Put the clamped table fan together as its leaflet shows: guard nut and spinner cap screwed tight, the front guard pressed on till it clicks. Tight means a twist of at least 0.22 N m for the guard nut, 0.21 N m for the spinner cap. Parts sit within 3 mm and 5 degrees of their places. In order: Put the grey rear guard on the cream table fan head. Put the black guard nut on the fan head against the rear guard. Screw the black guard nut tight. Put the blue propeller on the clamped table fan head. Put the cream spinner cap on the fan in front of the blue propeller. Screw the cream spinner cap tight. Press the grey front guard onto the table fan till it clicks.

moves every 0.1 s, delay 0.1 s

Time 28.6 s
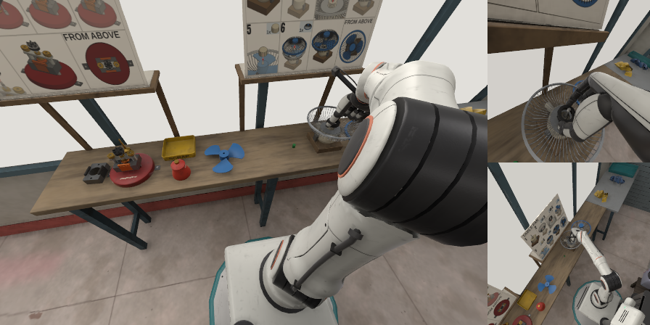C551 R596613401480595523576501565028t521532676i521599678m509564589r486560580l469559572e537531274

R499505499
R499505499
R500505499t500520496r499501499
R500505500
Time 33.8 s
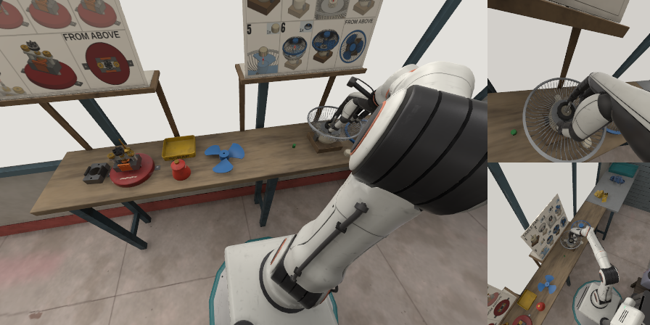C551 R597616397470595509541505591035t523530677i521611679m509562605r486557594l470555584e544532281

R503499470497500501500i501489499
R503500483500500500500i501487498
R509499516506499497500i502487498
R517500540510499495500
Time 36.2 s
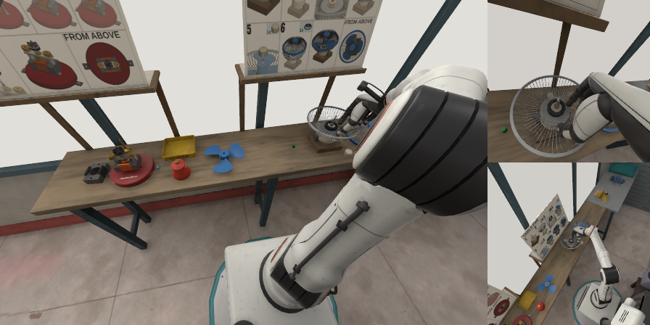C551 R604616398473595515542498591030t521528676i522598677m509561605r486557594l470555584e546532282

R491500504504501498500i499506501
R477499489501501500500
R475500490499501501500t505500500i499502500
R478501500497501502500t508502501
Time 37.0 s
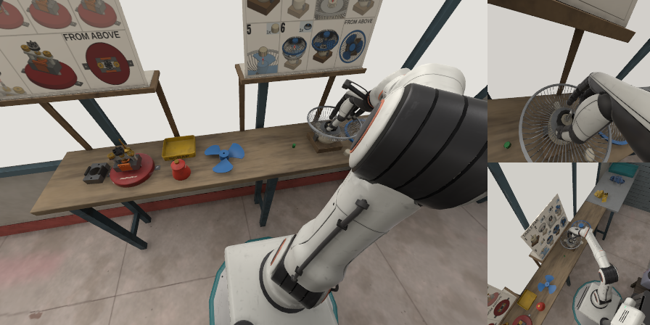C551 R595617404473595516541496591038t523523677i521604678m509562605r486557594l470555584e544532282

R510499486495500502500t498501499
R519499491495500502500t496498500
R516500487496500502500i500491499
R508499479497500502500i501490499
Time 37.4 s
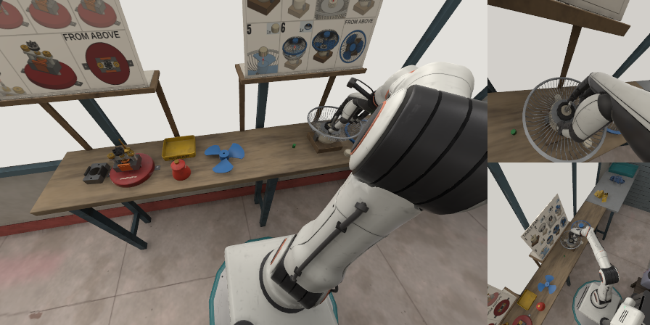C551 R597617397470595509542504591035t523530676i521611678m509562605r486557594l470555584e544532281

R503499470497500501500i501489499
R504500483500500500500i502487499
R509499515506499497500i502488500
R511500529507499496500i501494500
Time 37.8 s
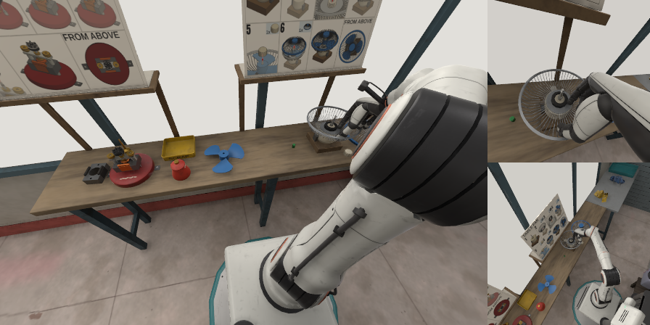C551 R600617389469595508542506590033t521528677i521603677m509561605r486557594l470555584e543531278

R506500517504500498500i500500501
Ri500504500
R500499499i499505500
Ri499504500
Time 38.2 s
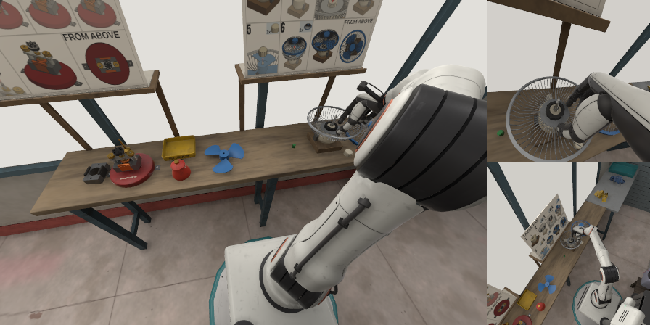C551 R603617397472595514542499591031t521528677i522600678m509561605r486557594l470555584e545532282

R505499510503500498500
R515499528508500496500i500501500
R510500526508500497500
R491501503
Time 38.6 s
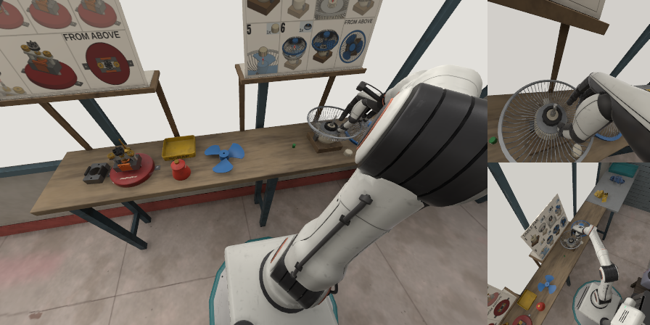C551 R607616403475595519541493591033t521528677i521604678m509562605r486557594l470555584e548533284

R477499489501500500500
R475500490499501501500t505499501
R478502501497501502500t508501501
R479502512496500502500t509503500
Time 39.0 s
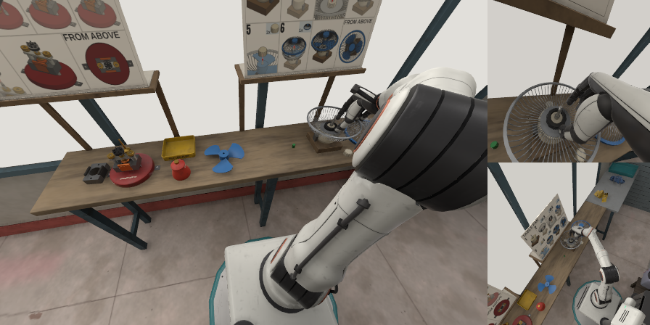C551 R601617402476595521541491591036t516525676i522604678m509562605r486557594l470555584e544532281

R481502506495500502500t508507500
R483502486494500503500t506511499
R493500477494500503500t502509499
R510499485495500502500t498502500
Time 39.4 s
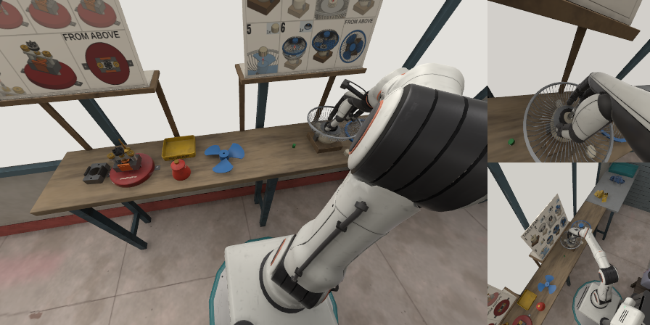C551 R593618400472595513541500591034t525529677i522606678m509562605r486557594l470555584e542532280

R519499490496500502500t496499500
R517499487496500502500t496497500i499491499
R509499479496500502500t498498500i500490499
R503499469497500501500i500489499
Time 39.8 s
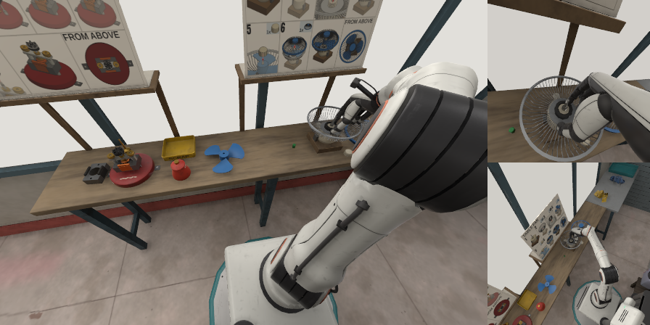C551 R599617395469595508541506591036t522529676i521611678m509562605r486557594l470555584e544532281

R504499482501500499500i501486499
R509499514506500497500i502486499
R504501533507496497500i501492499
R485504529504489498500i501500500
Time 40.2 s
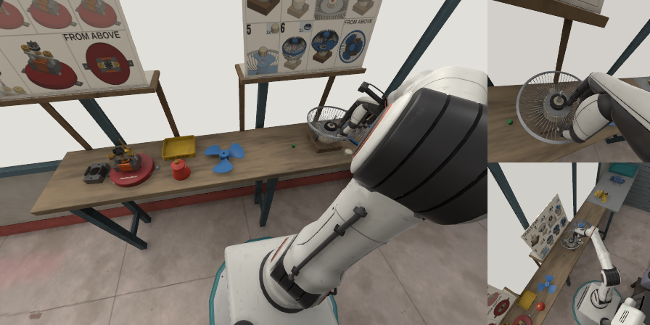C551 R602617395472595512541501591031t521528677i521599677m509561605r486557594l470555584e545532282

R478503517502488499500i500505501
R487501506i500506501
hold
hold
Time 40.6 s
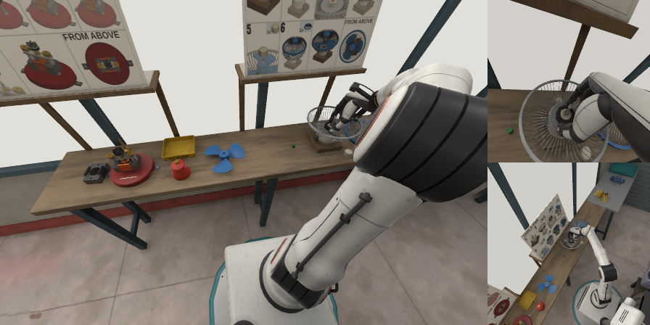C551 R596618401472595511529498596033t521528677i522604678m509562605r486557594l470555584e546533284

R500499499501500500500
hold
hold
R499500499t500506500i500494500
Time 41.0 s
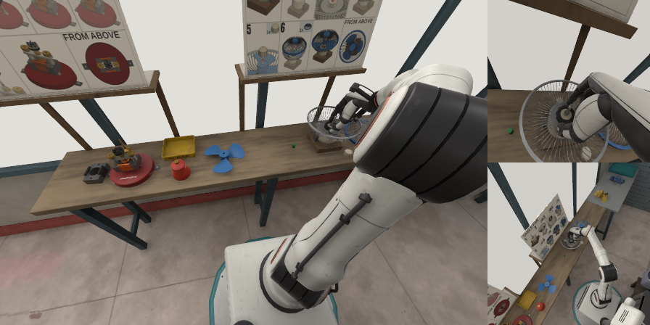C551 R596618401471595511529497596033t521528677i522605678m509562605r486557594l470555584e546533284

R500501499500501500500
hold
R500501500500501500500t500501500
Rt500513497i501487497m500500498r500500498l500500498
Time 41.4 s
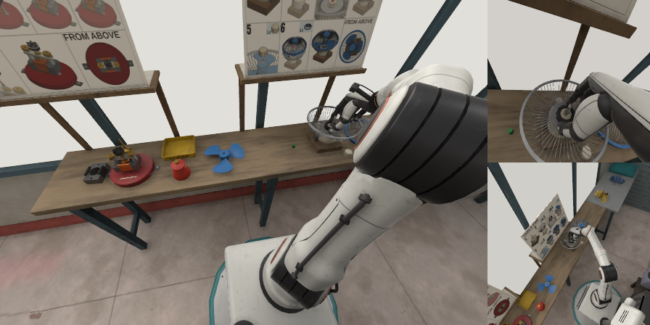C551 R596618401471595511530498595029t522531677i522601679m509562605r486557594l470555584e546533284

R499501500501501500500t501525494i502475493m500499495r500500496l501500496
R499501500501502500500t502534491i504468490r500500496
R500501500500502500500m500500495r500500496l501501496
R500501500500506500500i504468490m500500495r500500496l501501496
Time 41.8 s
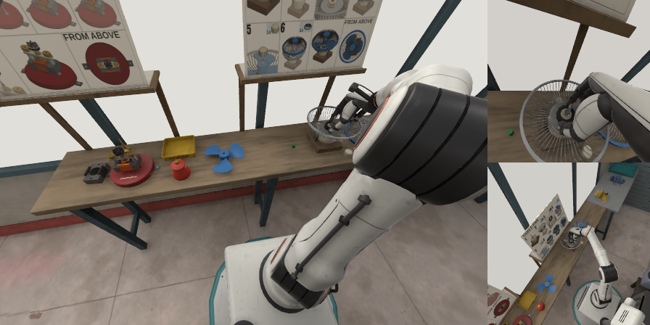C551 R596618401471595512532498595026t521533676i522599678m509561601r486557590l470556581e546533283

R500500499501510499500r500501496
R500501499501511499500t505533491m500500496r500501496l500501497
R501501499501512499500m500500496r500501496l500501497
R501501499501510499500
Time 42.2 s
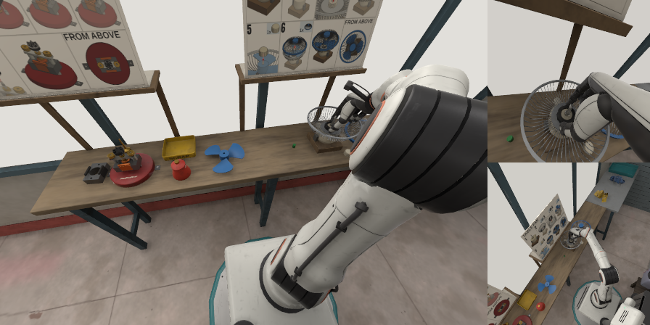C551 R596618401473595516546498589026t516533676i521599678m509561594r486558584l470557576e543532280

R500500500500499500500t510533491m500501496r500501496l500501497
hold
hold
Rt510533491i505469491m500502498r499502498l500501499
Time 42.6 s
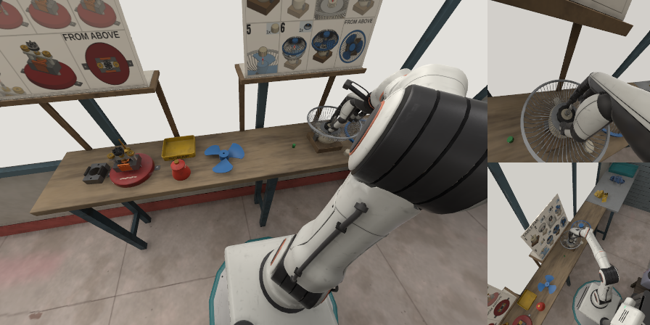C551 R595618401472595514544499590026t517533676i521599678m509562590r486559581l469558573e543532281

hold
Rt508527494i503475493m500501499
R500499500t503510498i500490498m500499501r500499500
R500498500t499500500i499500500r501499501l500499501
Rt499499500i499501500m500499501
R500496499t500499500i499502500
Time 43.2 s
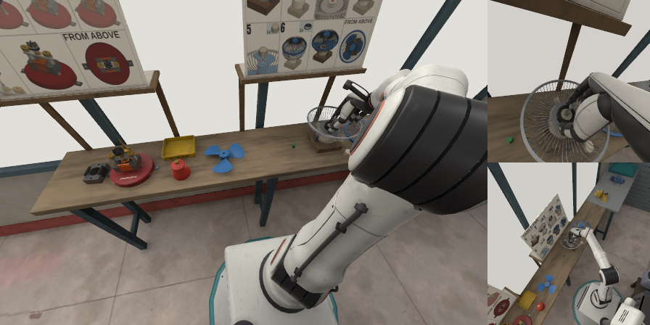C551 R596618401472595515544499590029t517531676i522600678m509563590r486559580l469559572e543532281

R500489499t500499500i499502500
R499480499t501496500i500505500m500499502r500499501l501500501
R493475498500502500500t502490500i500510500m500499508r500497504l500500504
R484473496500504501500t503492500m500498510r499498508l501499505
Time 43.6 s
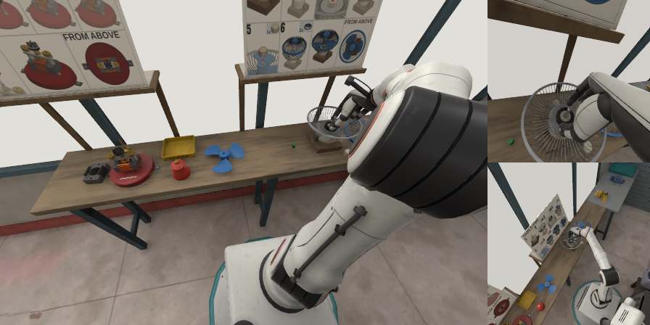C551 R596613401473595515545498589032t517529676i521603678m509562590r487559581l469558573e542532279

R469477492500508501500t503495500m500500509
R455484489500511501500m500501507r500499505l501497505
R448490487501512502500m500501505r500500503l501498505
R447495488501512502500t501500500r500500503l501499505
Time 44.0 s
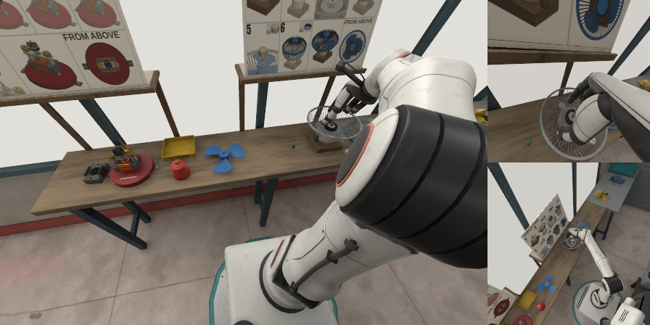C551 R583604398473594519555499583044t520522676i521611678m509561602r486556589l469557579e534530268

R447499489500510502500r500500503
R446502491500509502500r500500502l500500502
R446506492499508502500r500501502
R447509493499506502500
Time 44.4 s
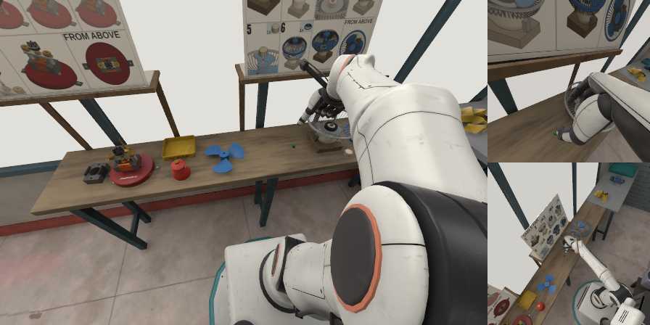C551 R558603394475593526570498571044t521521676i521611678m509562605r486556593l470555584e530532250

R447513494500506502500
R448515494500506502500
R448516492499506502500
R448516490499508502500
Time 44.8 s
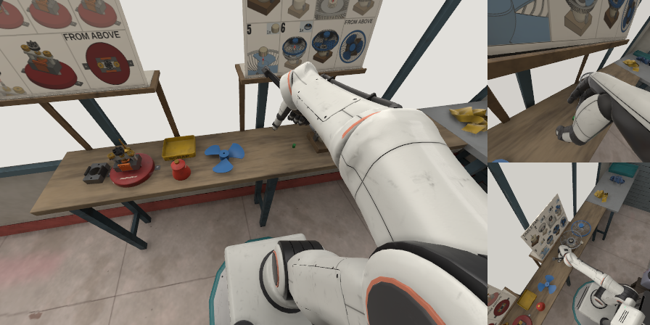C551 R535609391477593530577499564044t521521676i521612678m509562605r486557594l470555585e536533247

R450516487500511503500
R451516483501514503500
R453517480501515503500
R454518478500514503500
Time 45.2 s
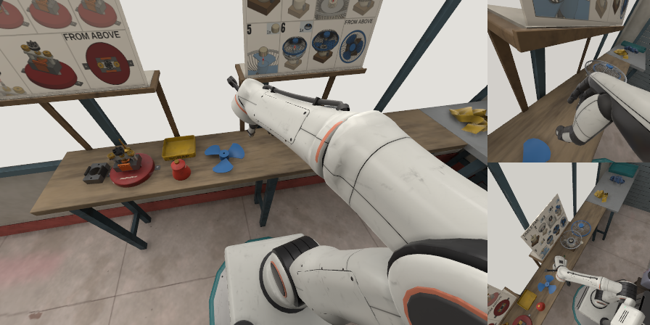C551 R516614386481592535586499550044t521521676i521612678m509562605r486557594l470555585e540532251

R454520479499510503500
R454521481499506502500
R455523483
R458523486498501502500
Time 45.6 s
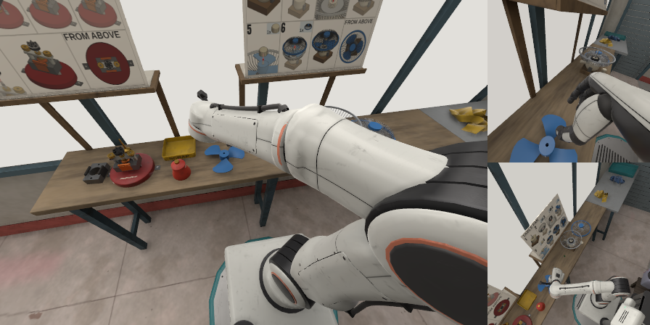C551 R496622378485590541594500535044t521521676i521612678m509562605r486557594l470555585e538531262

R469522492
R482520498
R493513501498499501500
hold
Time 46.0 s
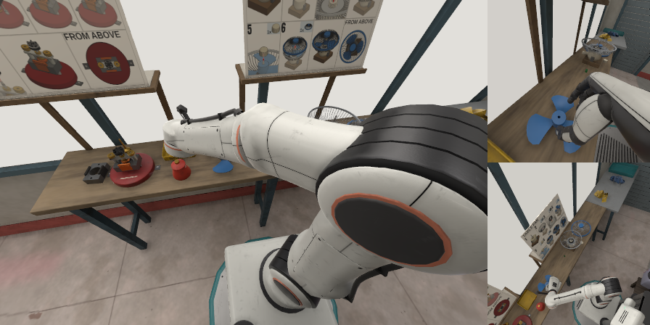C551 R482631374485590541594501534044t521521676i521612678m509562605r486557594l470555585e531530271

hold
hold
R499506505500502500500t500503500i500497500
R498512509500503500500t500506500i500494500
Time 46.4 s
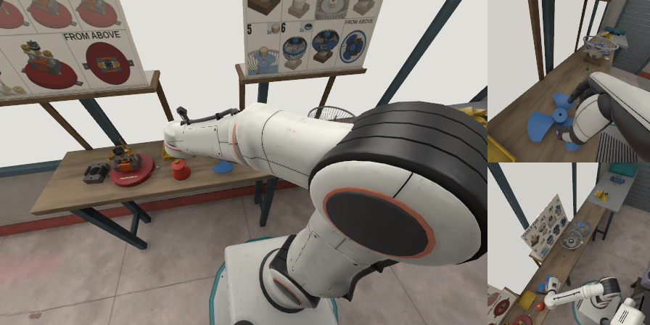C551 R481632374484591539594501534044t521521676i521612678m509562605r486557594l470555585e530530271

R497515510499503500500
R498512507t500505500i500494500
R499507503t500504500i500494500
R501502500t500504500i500494500
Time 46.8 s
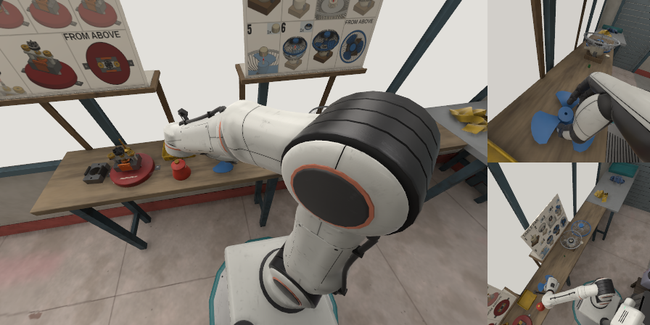C551 R480638378486591539595501530035t521527676i521606678m509561605r486557594l470555585e524531277

Rt500504500i500494500
Rt500504500i500494500
Rt500504500i500494500
Rt500504500i500494500
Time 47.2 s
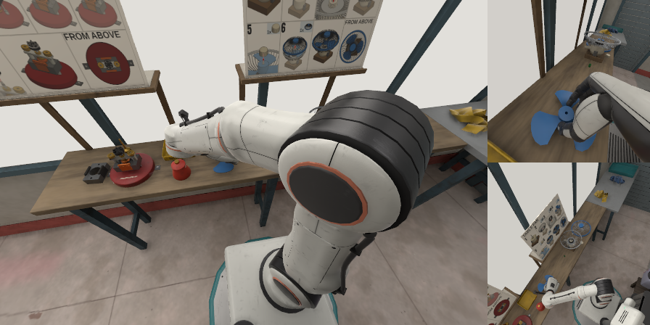C551 R480639378486591539595501531027t521532676i521599678m509561605r486557594l470555585e524531277

Rt500504500i500493500
Ri501494498
Rt501511498i502488497m500500497r500500497l501501497
Rt502519495i503482494m500500495r500500496l501501496
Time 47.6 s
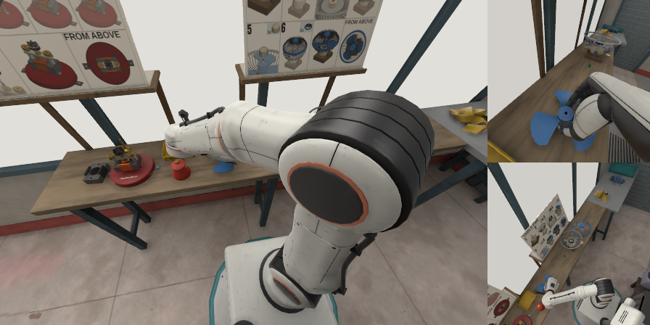C551 R480638378486591539595501531024t521533677i521595679m509561605r486557594l470555585e524531277

R501498500t502521495i502481495r500500496
R502489500t502521495i502479494m500500495r500500496l501501496
R505480501m500500496r500500496
R518474503t501514497i502485496m500500496r500500496l500501497
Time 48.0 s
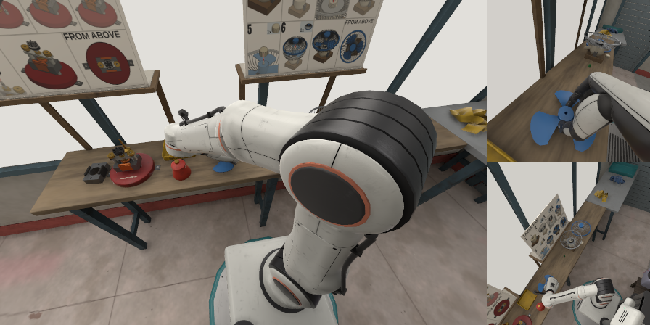C551 R480637378486591539595501531022t521535676i521594678m509562600r486557589l470557580e525531276

R533473505t501512497i502487497m500500496r499501496l500500497
R542473507t501514497i502485497m500500496r499501496l500501497
R546475508t501517497i502483496m500500496r500501496l500501497
R547475508t501519496i503481495m500501496r500501497l500501497
